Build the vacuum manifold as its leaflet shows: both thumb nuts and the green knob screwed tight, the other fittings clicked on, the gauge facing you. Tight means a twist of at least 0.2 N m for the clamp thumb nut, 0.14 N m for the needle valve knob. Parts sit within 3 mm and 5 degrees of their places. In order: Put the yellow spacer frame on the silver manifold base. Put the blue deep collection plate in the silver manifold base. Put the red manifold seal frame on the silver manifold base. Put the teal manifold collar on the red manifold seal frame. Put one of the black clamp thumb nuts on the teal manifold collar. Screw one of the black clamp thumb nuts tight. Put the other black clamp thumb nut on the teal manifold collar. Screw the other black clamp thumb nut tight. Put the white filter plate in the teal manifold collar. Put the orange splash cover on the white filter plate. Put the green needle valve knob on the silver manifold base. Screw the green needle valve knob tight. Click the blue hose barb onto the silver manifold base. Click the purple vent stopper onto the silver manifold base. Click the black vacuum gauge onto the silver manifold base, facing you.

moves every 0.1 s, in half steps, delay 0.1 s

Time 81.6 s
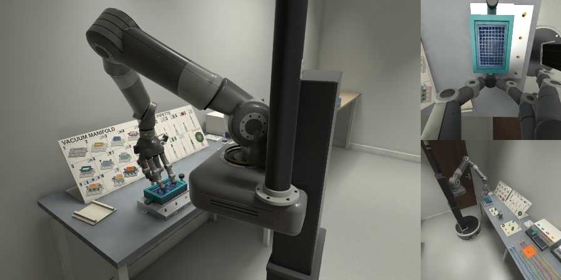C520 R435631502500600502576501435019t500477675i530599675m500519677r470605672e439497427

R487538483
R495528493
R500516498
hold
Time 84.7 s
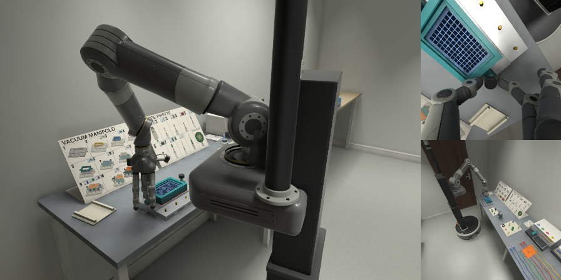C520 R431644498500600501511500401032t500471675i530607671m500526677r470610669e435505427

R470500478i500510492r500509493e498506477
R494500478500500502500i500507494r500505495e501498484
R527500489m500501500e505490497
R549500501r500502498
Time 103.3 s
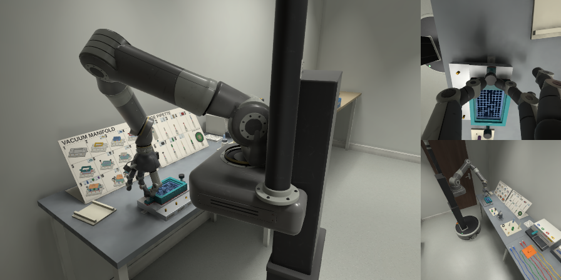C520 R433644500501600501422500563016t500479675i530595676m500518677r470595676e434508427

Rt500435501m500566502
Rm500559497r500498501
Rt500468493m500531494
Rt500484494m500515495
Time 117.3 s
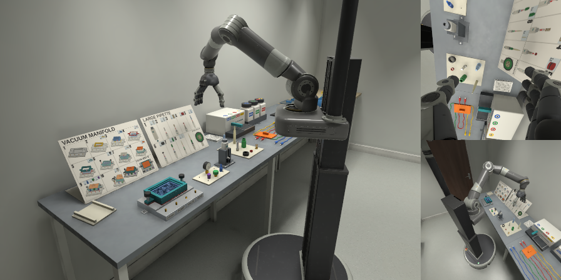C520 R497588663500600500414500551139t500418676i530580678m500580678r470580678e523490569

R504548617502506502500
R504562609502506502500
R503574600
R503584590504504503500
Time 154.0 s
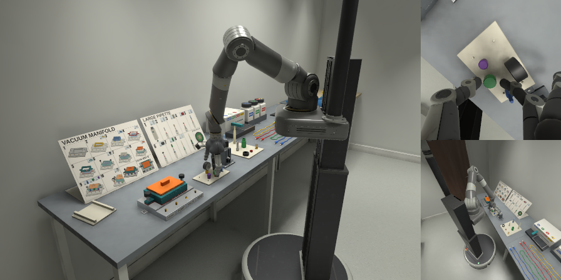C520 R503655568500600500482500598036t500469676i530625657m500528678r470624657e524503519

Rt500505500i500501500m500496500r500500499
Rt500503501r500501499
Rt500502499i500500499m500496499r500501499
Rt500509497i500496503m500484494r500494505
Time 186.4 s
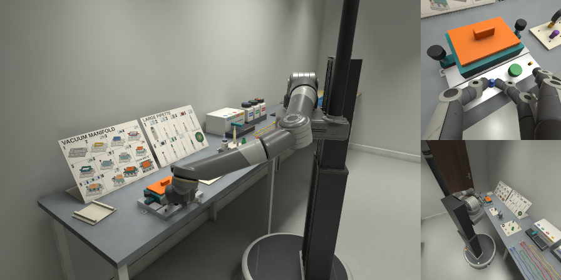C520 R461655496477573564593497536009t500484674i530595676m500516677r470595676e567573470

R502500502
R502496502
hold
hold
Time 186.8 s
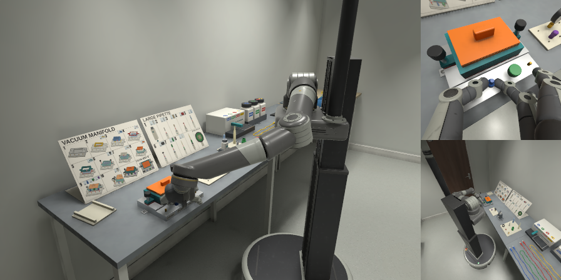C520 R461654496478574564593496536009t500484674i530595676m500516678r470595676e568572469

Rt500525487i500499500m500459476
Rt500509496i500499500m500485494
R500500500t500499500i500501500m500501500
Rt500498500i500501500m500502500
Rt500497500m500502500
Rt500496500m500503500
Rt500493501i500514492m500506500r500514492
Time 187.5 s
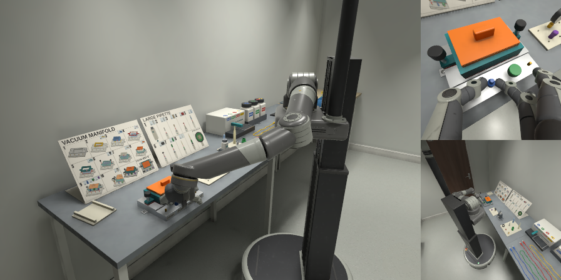C520 R461654496478574564593496536015t500480675i530596676m500519678r470595676e568572469

Rt500495501i500521487m500505500r500517491
R502498500t500495501i500520487m500504500r500517490
R502490500t500496501i500515489m500503500r500516489
R502480502i500510492r500512491
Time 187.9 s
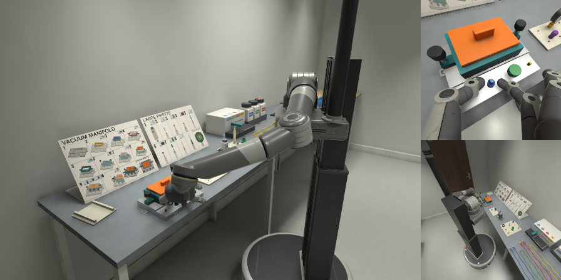C520 R461654496478574564593496536026t500475675i530614666m500524678r470611668e568572469

R502464509r500509493
R509452518500498500500i500503497
R521446539500496500500r500502498
R535450562498494502500i500501499r500503498
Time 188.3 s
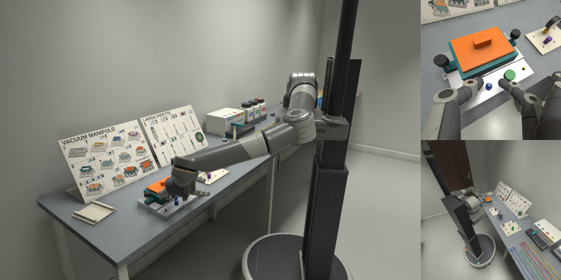C520 R462647498478574563593496537031t500472676i530623658m500526678r470623659e571567467

R545458584498492502500r500503497
R554468600500492500500r500502498
R557478609502492500500
R558488611500492502500
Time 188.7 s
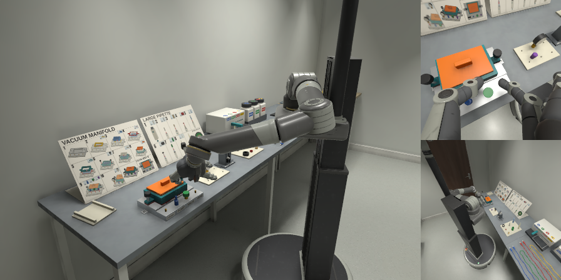C520 R471637515473575561591498542031t500472676i530624657m500526678r470624657e583557463

R560498611500492502500
R560506609500490502500
R556516602500490502500
R549522595502492500500
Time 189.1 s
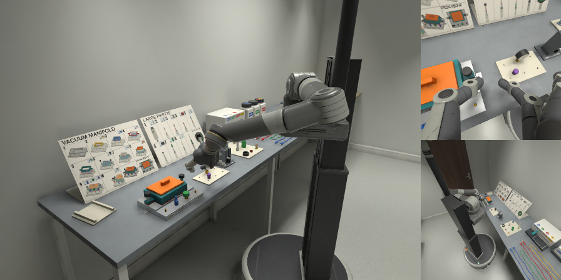C520 R484637539468575558587500549031t500472676i530624657m500526678r470625657e590548462

R541530581502494500500
R535534564500496500500
R526536546500498500500
R517536530e464500507
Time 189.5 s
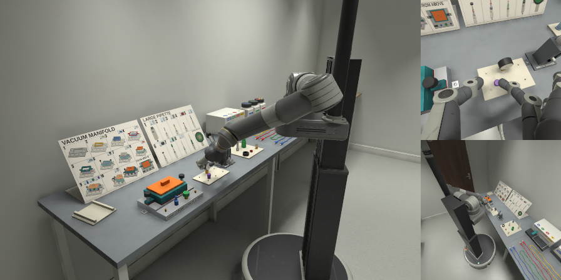C520 R493643557464575556584500554031t500472676i530624657m500526678r470625657e582538464

R508530514e481516503
R503520505500500500500e494514499
R502510502e498510500
Re500506500
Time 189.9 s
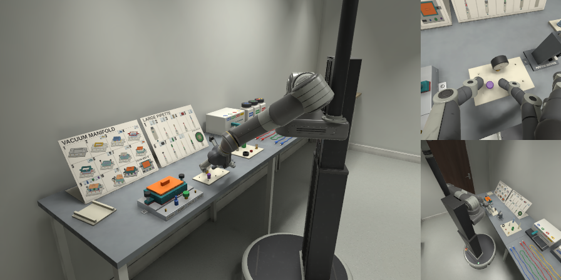C520 R496649561464574556584500554031t500472676i530624657m500526678r470625657e577540464

hold
hold
hold
R498510498
R498520498500498502500
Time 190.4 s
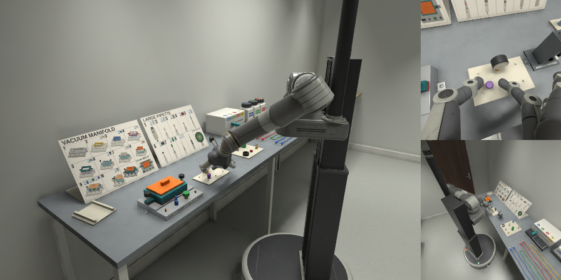C520 R496650561464575556584500554031t500472676i530624657m500526678r470625657e577541464

R498526500
R500526500
R500522500
R500514500
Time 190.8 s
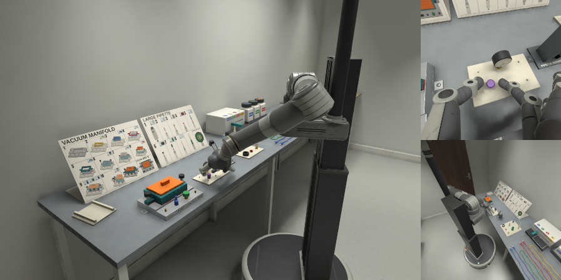C520 R496655561463574556583501555031t500472676i530624657m500526678r470625657e577547464

R500506500
hold
hold
hold
R502500500t500505500m500494500
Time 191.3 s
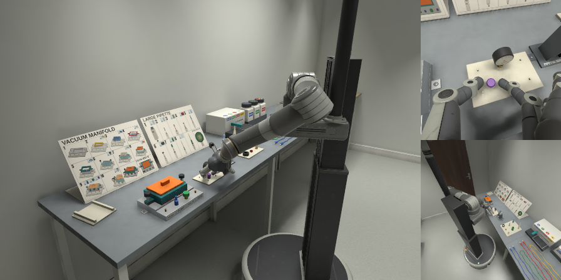C520 R495657561463574556583501555031t500472676i530624657m500526678r470625657e577549464

hold
Rt500505500m500494500
Rt500505500m500494500
Rt500505500m500494500
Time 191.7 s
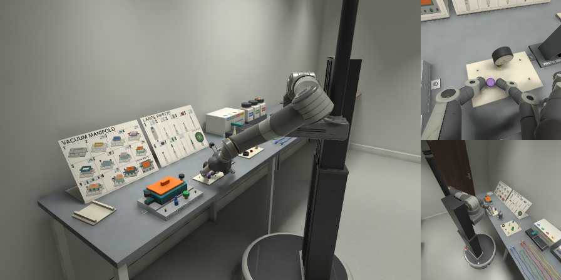C520 R496657561463574556583501555020t500477676i530624657m500520678r470625657e578549464

Rt500502500m500498500
Rt500513495i500497503m500480491r500497503
Rt500526487i500493506m500461477r500493506
Rt500535480i500493506m500449465r500493506
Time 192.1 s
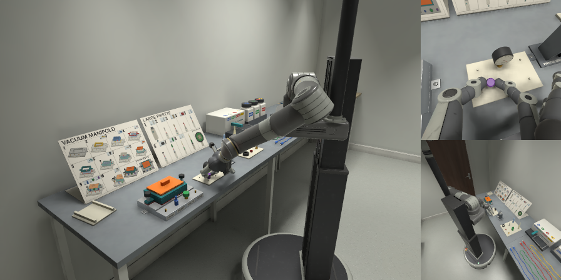C520 R496657561463574556583501555014t500480676i530623658m500517678r470624658e578549464

Ri500492506r500492506
Ri500492506r500492506
Ri500492506r500492506
Rt500532483i500492505r500492505
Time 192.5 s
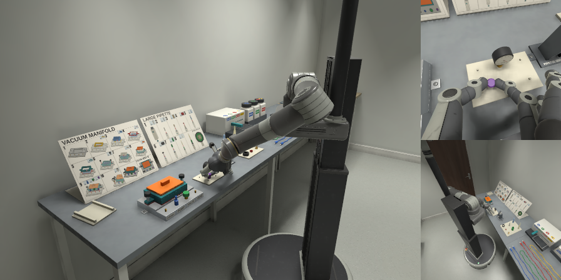C520 R496657561463574556583501555012t500482674i530613666m500517678r470613666e578549464

Ri500492505m500449465r500492505
Ri500492505r500492505
R500494500i500492505r500492504
R500484500
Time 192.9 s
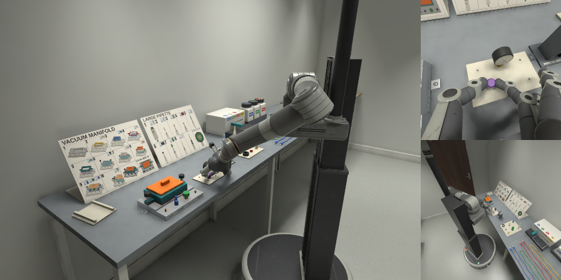C520 R496657561463574556583501555012t500482674i530604672m500517678r470604672e578549464

R497476493500498498500
R492472480500494498500i500499500r500495502
R483474460500488500500
R478476437502480500500i500499500
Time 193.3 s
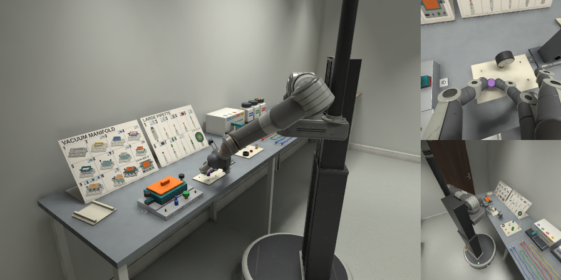C520 R494651557461575554582500558012t500482674i530599675m500517678r470597675e578543464

R471478417502472498500i500497501
R464482401502468498500
R462488399502468498500i500497501
R465492406502470500500e533494496
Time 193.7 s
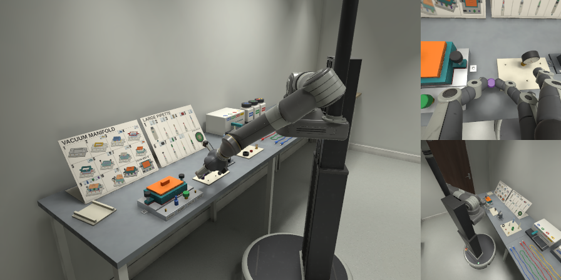C520 R487647538452574546567498574012t500482674i530596676m500517678r470595676e585536463

R470498421502476500500e525504497
R478504437502480500500e517506497
R484510456502486500500
R491512474500492500500
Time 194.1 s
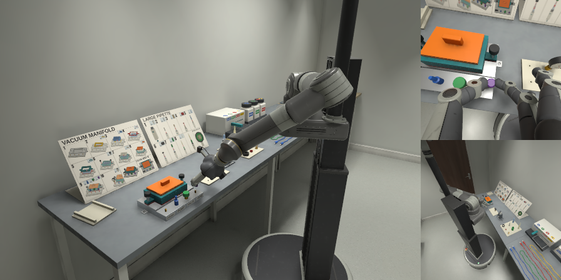C520 R481647522444573539554496584012t500482674i530595676m500517678r470595676e590535463

R495510485
R499504496500498500500
R500500498
hold
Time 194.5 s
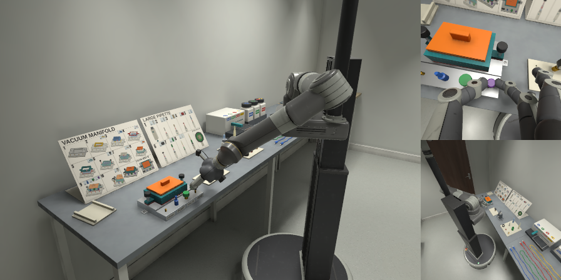C520 R480649520443573538551496586012t500482674i530595676m500517678r470595676e590537463

hold
hold
R502502500
R502504500
R502508500
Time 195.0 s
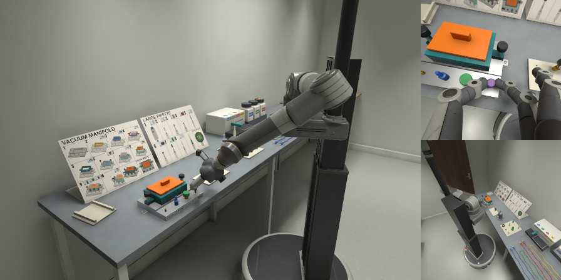C520 R480649520443574537551496586012t500482674i530595676m500517678r470595676e590537463

R500510500
R500510500
R502510500
hold
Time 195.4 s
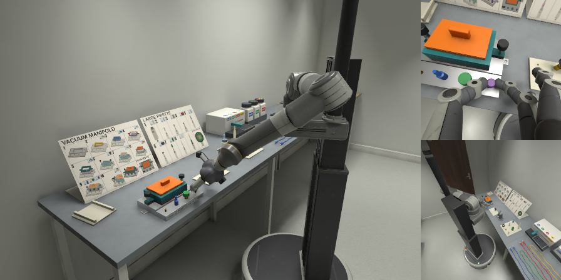C520 R480651520443573537551496586012t500482674i530595676m500517677r470595676e590538462

hold
hold
R500508500
R500516500
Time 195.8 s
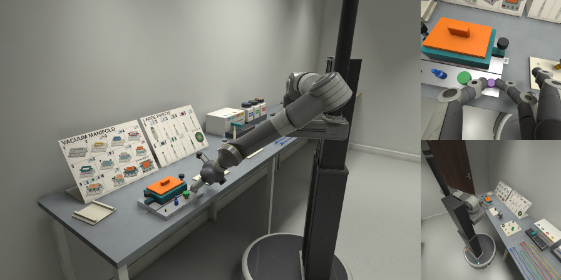C520 R480652520443573537551496586012t500482674i530595676m500517678r470595676e590539462

R500516500
R500516498
R500518500
R500520500
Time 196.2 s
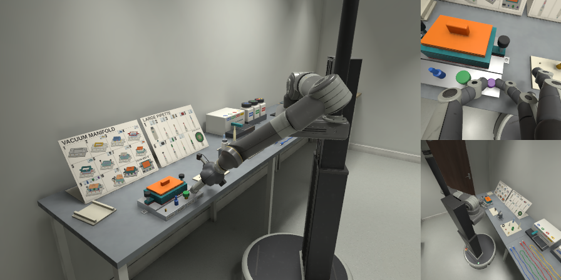C520 R480653520443573538551496586012t500482674i530595676m500517677r470595676e589540462

R500522500
R500524498
R500526498
R500528500
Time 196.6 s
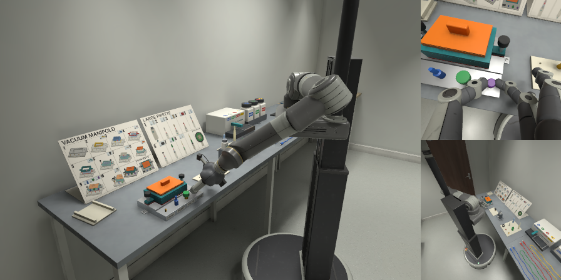C520 R480654520442573538551496586012t500482674i530595676m500517677r470595676e589541462

hold
R500528498
hold
hold
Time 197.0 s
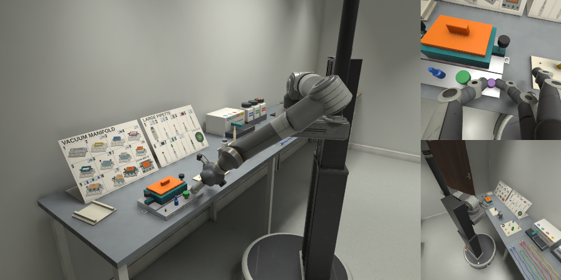C520 R480654520442572538551496586012t500482674i530595676m500517677r470595676e589541462

R500514498
R500502500
R500498500
R500496500
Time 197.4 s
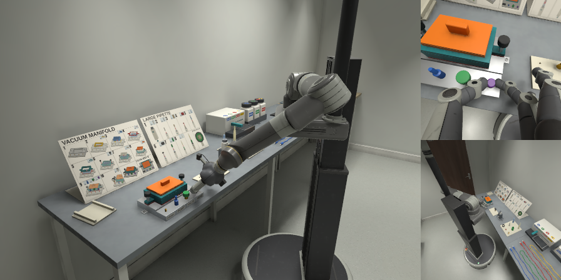C520 R480653520443573537551496586012t500482674i530595676m500517677r470595676e589540462

R500496500
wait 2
Rt500518493m500471487
R500498498t500500499m500499500
Rt500499500m500501500
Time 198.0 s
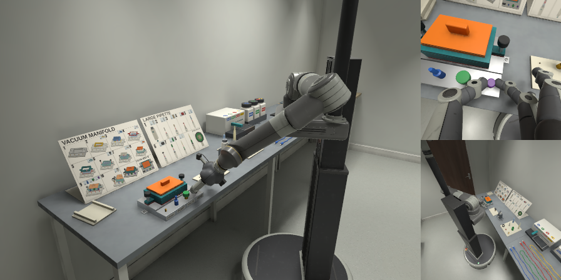C520 R480653520444574537551496586013t500481675i530595676m500518678r470595676e589539462

R498500500t500498499m500502499
Rt500497500m500502499
Rt500494500i500509496m500504499r500508496
Rt500494501i500517491m500505500r500517491
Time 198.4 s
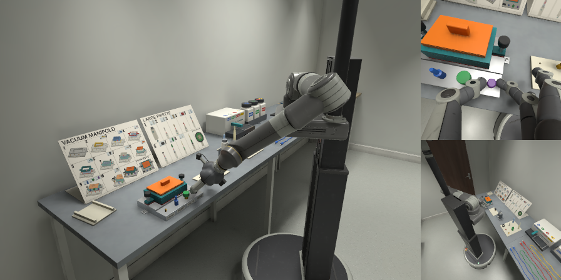C520 R480653520443573537551496586020t500478674i530595676m500522678r470595676e589539462

Ri500517490r500517490
R502500500t500494501i500516489m500505501r500516489
R502492500t500487501i500514489m500512501r500514490
R500480500t500486500i500511492m500513500
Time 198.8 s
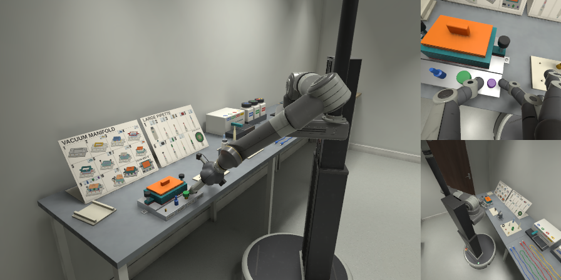C520 R480653520443574537551496586032t500472675i530615664m500527678r470616664e589539462

R500464502t500489500r500506495
R500450500t500491501i500503498
R500440498t500494501
R500436500t500498500r500504497
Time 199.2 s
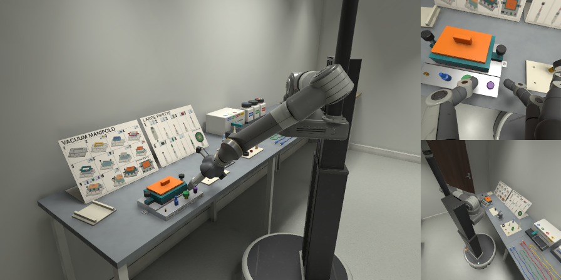C520 R480644520443574537551496586056t500459676i530625657m500539678r470622660e590533463

R500442502
R500454502r500502498
R500470502r500501499e507478505
R500482500e499478506
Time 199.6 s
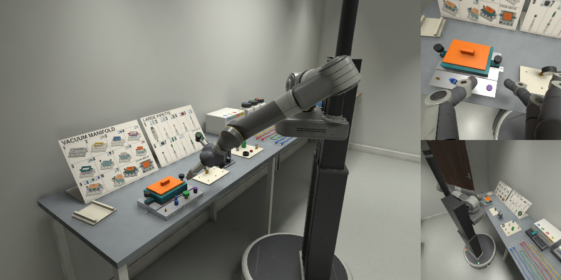C520 R480632520443574537551496586058t500458676i530624658m500539678r470625657e595526464

hold
R498496500
hold
R500500500
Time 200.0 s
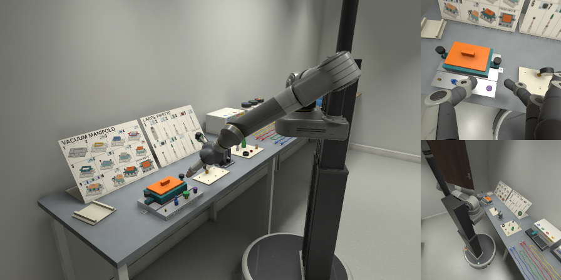C520 R480631519443574537551496586058t500458676i530624658m500539678r470625657e595523465

hold
R500500502
R501502506501498496500
R500502510503498493500
R497504514504498491500
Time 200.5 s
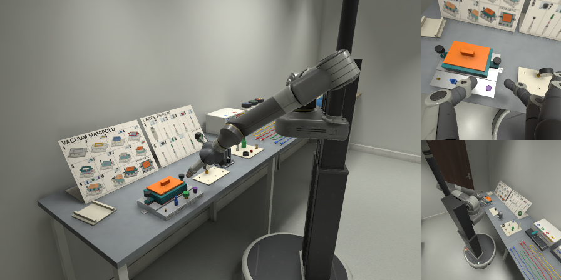C520 R480631520445574537551495586058t500458676i530624658m500539678r470625657e594522465

R499504518502496488500e470486507
R497504524503494484500e461476511
R498506530506492481500i500501499e455476514
R498506532504492478500e448474516
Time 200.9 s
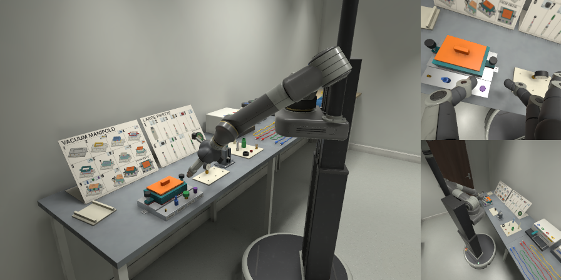C520 R480632525451579538546487588058t500458676i530624658m500539678r470625657e588520466

R498504534503490476500e445472520
R497502536503488476500e440468525
R498502540503488474500e439464529
R498498542501486474500e436466535
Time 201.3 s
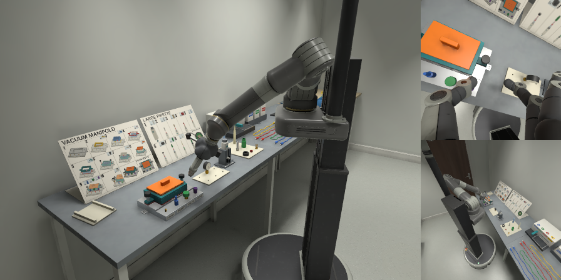C520 R480633532462585536535477591058t500458676i530623658m500539678r470625657e577514471

R498496544499484473500e435464541
R499494547497482473500e434462546
R499490549495480475500e438464549
R499488549493480474500e441464554
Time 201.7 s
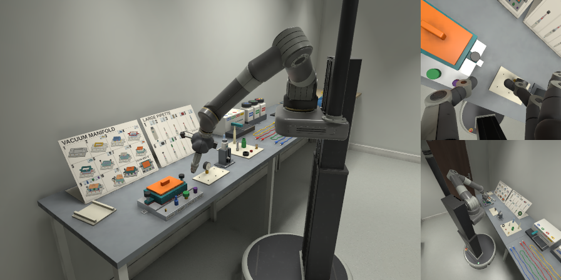C520 R480632542476592532518472594058t500458676i530623658m500539678r470625657e562506480

R501484549492480476500e444462558
R500482551490478478500e448462561
R500480551489478482500e451464562
R502478551489478484500e457466563
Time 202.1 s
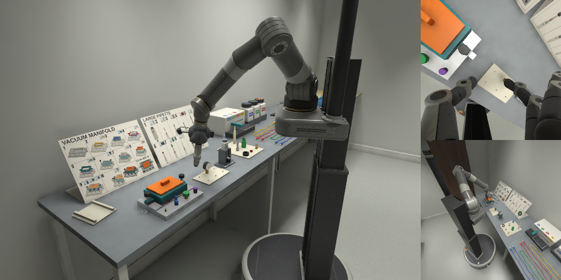C520 R480629553488597522497477597058t500458676i530623658m500539678r470625657e550498492

R503476549489478484500e464468562
R503476549489480486500e470470561
R503474547490480490500e475472558
R505474546489480492500e482474553
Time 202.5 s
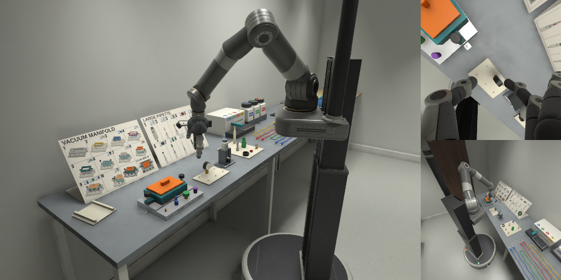C520 R481624564495599513479487597058t500458676i530623658m500539678r470625657e542491506

R506476542489482494500
R507478538491484494500
R505480536493486497500
R505482529494488497500e492488531
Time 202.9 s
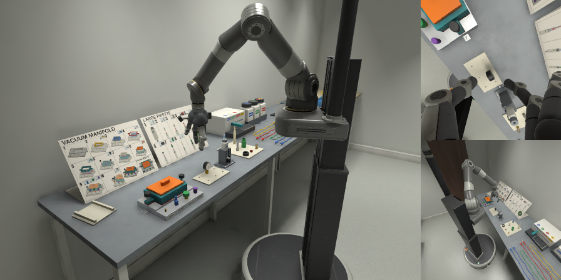C520 R483619572499600505466495594058t500458676i530623658m500539678r470625657e539485518

R505484525494490497500e494492523
R504488519496492499500
R502492513496496499500
R502494509498498500500
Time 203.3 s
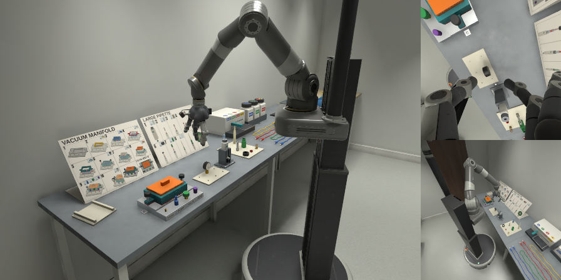C520 R484616577499600501459499591058t500458676i530623658m500539678r470625657e538482525

hold
hold
R500502500498494498500
R500506500498486498500
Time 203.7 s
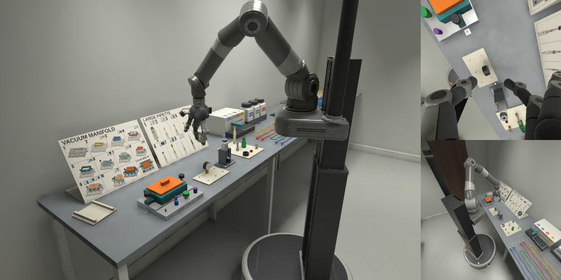C520 R484615578500600500458500591058t500458676i530623658m500539678r470625657e538481526

R502510500496474497500
R506512501495462495500
R508516502493448495500
R508522500491436494500
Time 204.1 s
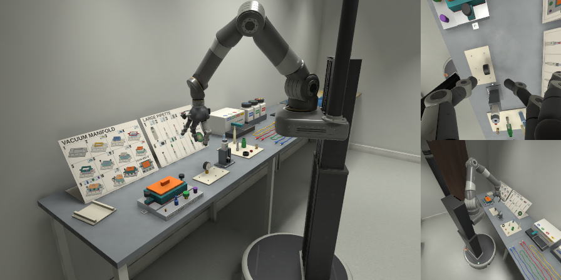C520 R485618578503600497437504578058t500458676i530623658m500539678r470625657e536481530

R508526500487426493500e477506545
R508528500485420495500e474510548
R510530500482418497500
R510530500480418496500
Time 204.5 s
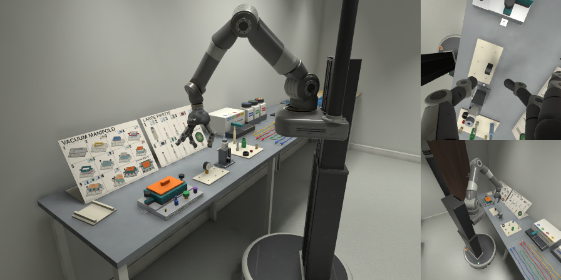C520 R486623577511599491406513530058t500458676i530623658m500539678r470625657e532482540

R510532500478418498500
R510532500478420500500
R510530500477426502500
R508528500477434502500e480522543
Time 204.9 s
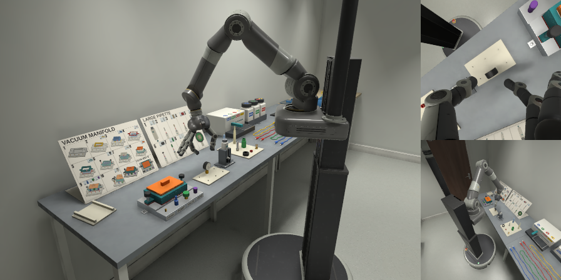C520 R489630577520597485407514467058t500458676i530623658m500539678r470625657e527485553

R508528500479444502500
R506526499483454503500
R506522501485462503500
R504518501489472502500
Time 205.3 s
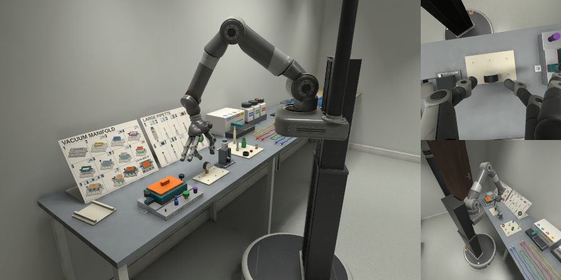C520 R491636577525595480428505431058t500458676i530623658m500539678r470625657e523490562

R502516498493482503500
R502514498496490501500
R502508500
hold
